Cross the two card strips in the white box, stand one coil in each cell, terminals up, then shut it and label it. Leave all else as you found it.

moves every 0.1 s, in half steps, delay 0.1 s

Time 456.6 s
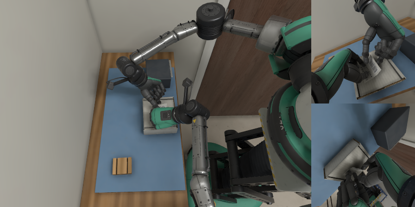C560 R507676348553558438523561576011t515529624i515564626m506544575r490540566l479539559e549614398 L506681339497595531600501507006t515469623i516438625m506457574r490460566l479461559e535625240

Ri500501499 Li499495501m500500502r500500502l500500501
Lt499508502i499493502r500500502
L502512502t498508502i498492502
Lt498509502i498491502
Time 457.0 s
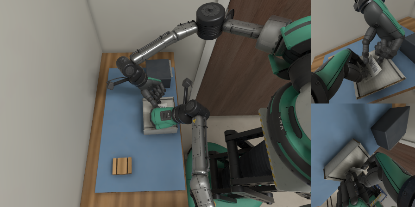C560 R507676348553558438523561576011t515529624i515565625m506544575r490540566l479539559e549614398 L506682339497595531600501507002t516466623i516440624m506457574r490460566l479461559e535625240

R499502504 Lt498509502
R498508511 Lt498510502i498490503
R497510515 Lt498510502i498489503
R497506517 Lt498510502
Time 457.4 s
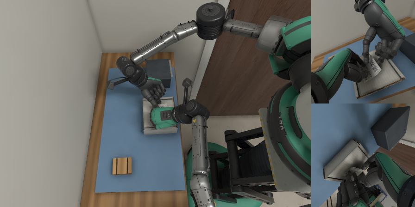C560 R507676349553558438523561576011t515529624i515565625m506544575r490540566l479539559e549614398 L506682339497595531600501507005t516468624i516439624m507456574r490460566l479461559e535625241

R497502517 Lt498508501i498488502
R497502517 Lt498507501
R496502513 Li498488502
Lt498505501
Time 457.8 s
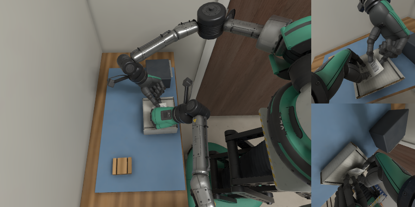C560 R507677352553558438523561576011t515529624i515565625m506544575r490540566l479539559e550615399 L506681339497595531600501507010t515472625i515438625m507456574r490460566l479461559e535625241

Li498488502
R498500500
Lt498504500i498488501
Lt498503500
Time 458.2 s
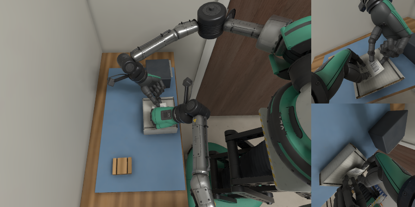C560 R507677353553558438523561576011t515529624i515565625m506544575r490540566l479539559e550615399 L506681339497595531600501507011t515473625i515437626m507456574r490460566l479461559e535625241

Li498487501
R496502501 Lt498502500
hold
R496502501 Lt499502500
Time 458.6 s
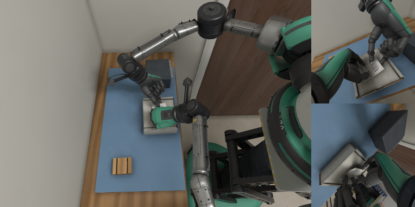C560 R507677353553558438523561576011t515529624i515565625m506544575r490540566l479539559e550615399 L507681339497595531600501507012t515473625i515435625m507456574r490460566l479461559e535625241

Lt499501501i498490502
hold
R498500502
R498500511 Lt499501500
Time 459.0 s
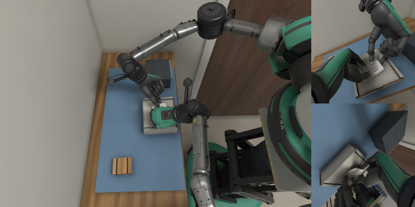C560 R506677353553558438523561576011t515529624i515565625m506544575r490540566l479539559e550615399 L507681339497595531600501507012t515472625i515435626m507456574r490460566l479461559e535625241

R496498521e503490507
R495498527 Lt499500499i498491501
R495494529t500495500i500504500
R499486529t500491500i500509500
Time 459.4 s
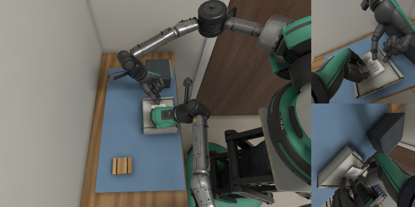C560 R506677356553558438523561576011t515529624i515565625m506544575r490540566l479539559e551613400 L507681339497595531600501507012t514472625i515435626m507456574r490460566l479461559e535625241

R502472532 Lt500499500
R505454540
R507440548e518464529
R507436550e517450527 Li499491501
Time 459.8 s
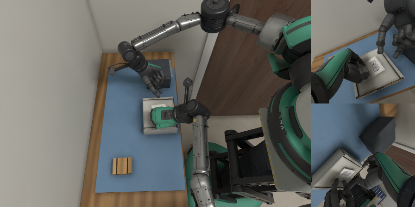C560 R507671363553558438523561576024t515520624i515574625m506544575r490540566l479539559e553611405 L507681339497595531600501507011t514472624i515435625m507456574r490460566l479461559e535625241

R507440548e521448525 Lt501499500i499492501
R507450537e515458517 Lt501499500
R505466526e508468509
R501484514e505480503 Lt501498500
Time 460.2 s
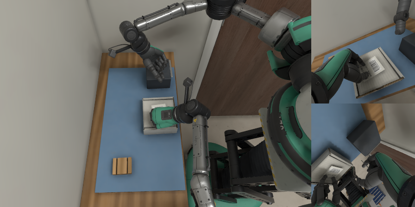C560 R509659372552558437523561576025t515520624i515574625m506544575r490540566l479539559e557601410 L507681339497595531600501507011t514472624i515434625m507456574r490460566l479461559e535625241

Li498493502
hold
hold
Li498493501
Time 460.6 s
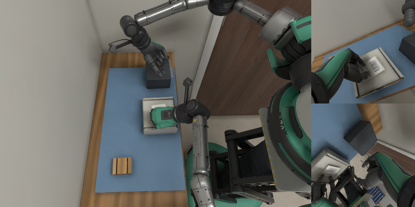C560 R509657374553558437523561576025t515520624i515574625m506544575r490540566l479539559e558599410 L506681339497595531600501507009t515470624i515435626m507456574r490460566l479461559e535625241

L499514492t500501500
L500514488
L499512484
L499514486
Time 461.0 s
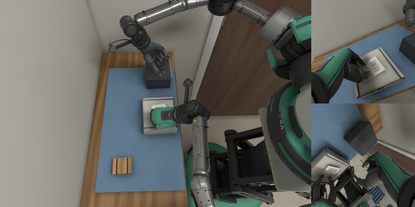C560 R509657374553557437523561576025t515520624i515574625m506544575r490540566l479539559e558599410 L506681339496595531600502506010t515470624i515435626m507456574r490460566l479461559e535625240

L500514498
L500512510
L498510521i499494501
L497508527i499495501
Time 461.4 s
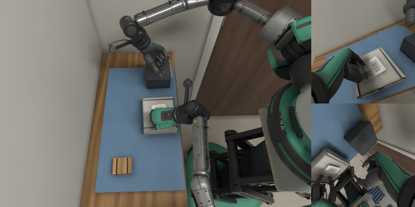C560 R509657374553558438523561576025t515520624i515574625m506544575r490540566l479539559e558599410 L506681339496595531600502507011t515471624i515434626m507456574r490460566l479461559e535625240

L500506531i499496501
L499504529
L499504529i499498500
L499502529i500499500
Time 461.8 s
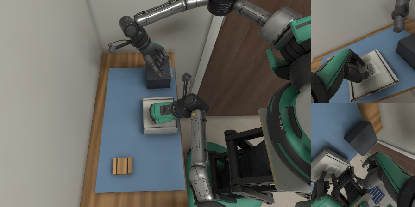C560 R509657374553557438523561576025t515520624i515574625m506544575r490540566l479539559e558599410 L506681344497595531600501507012t515471624i514432626m507456574r490460566l479461559e535626245

L499502529i500501500
L499500527
L499500525i500502500
L500502524i500502500
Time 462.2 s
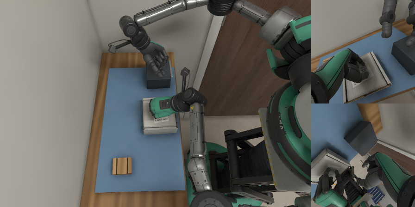C560 R509657374553557438523561576025t515520624i515574625m506544575r490540566l479539559e558599410 L505681350497595531600501507011t515471624i514433626m507456574r490460566l479461559e535626251

L499502514i500502499
L499500506i500502499
Li500502499
hold
L500496500
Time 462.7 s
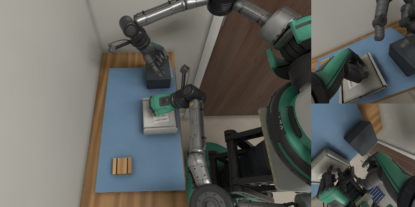C560 R509657374553557438523561576025t515520624i515574625m506544575r490540566l479539559e558599410 L505681352498595531600500507010t515471624i515436625m507456574r490460566l479461559e535627254

L502476498
L501454494t500503500i500496500
L505440473t500509500i500491500
L509436448t500514500i500486500e490470447
